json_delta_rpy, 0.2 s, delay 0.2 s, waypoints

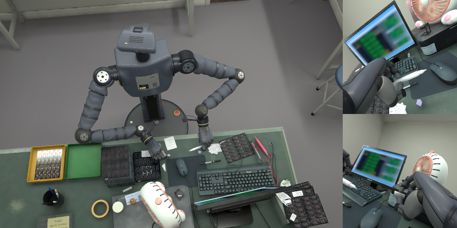R 493 27 903, 57 54 -63, 70 8 71, 1, tips 17 34 107, 19 56 108, 7 45 63, -10 43 56, -22 41 51. L 470 229 886, 31 -11 -94, -95 -7 -30, 2, tips 18 -34 106, 19 -56 108, 7 -45 63, -10 -43 56, -22 -42 51. Base. Camera 1017 -13 2531, -43 6 -90, 20 98 -3

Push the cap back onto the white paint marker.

{"right": {"position": {"x": 0.1, "y": -0.4, "z": 0.0}, "rotation": {"roll": 0.1, "pitch": 0.5, "yaw": 0.0}, "grip": 0.00, "thumb": {"thumb_x": 0.0, "thumb_y": 3.9, "thumb_z": -2.0}, "index": {"index_x": 1.1, "index_y": -5.5, "index_z": -3.2}, "middle": {"middle_x": 0.0, "middle_y": 0.0, "middle_z": -0.1}, "ring": {"ring_x": -0.1, "ring_y": 0.2, "ring_z": -0.1}, "little": {"little_x": 0.6, "little_y": 0.2, "little_z": 0.7}}, "left": {"position": {"x": 8.2, "y": -66.0, "z": 6.1}, "rotation": {"roll": -11.5, "pitch": -4.8, "yaw": -0.4}, "grip": 0.00, "thumb": {"thumb_x": 1.0, "thumb_y": -5.0, "thumb_z": -1.8}, "index": {"index_x": 1.4, "index_y": 5.4, "index_z": -3.0}, "middle": {"middle_x": 0.0, "middle_y": 0.0, "middle_z": -0.1}, "ring": {"ring_x": -0.5, "ring_y": 0.5, "ring_z": 0.4}, "little": {"little_x": 0.6, "little_y": -0.3, "little_z": 0.6}}}
